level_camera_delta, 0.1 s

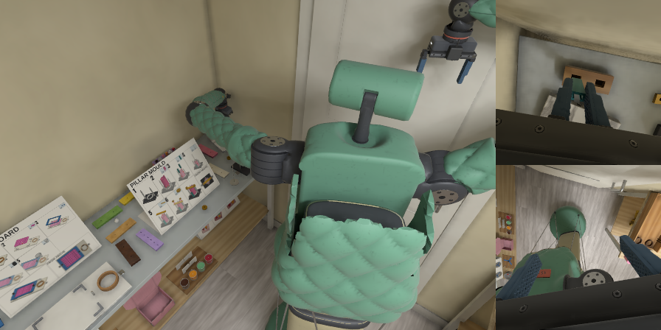R 570 506 899, 0 100 0, 98 0 -21, 110. L -187 1185 1668, 13 98 15, 76 0 -65, 18. Base. Camera 1289, -3 69 72, 100 4 0

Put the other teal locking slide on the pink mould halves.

R500500501500500500500 L501496499500504500482 B500500500
